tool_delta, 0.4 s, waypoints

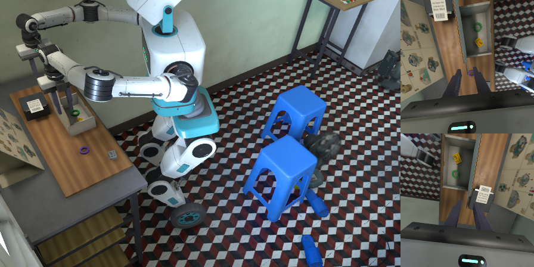R -610 1009 1244, 0 100 0, -80 0 -60, 36. L -466 1009 1049, 0 100 0, 80 0 59, 36. Base. Camera 1923, 6 73 69, 100 -8 0

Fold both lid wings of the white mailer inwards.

R499500539499500501500 L500500539500500500500 B500500500
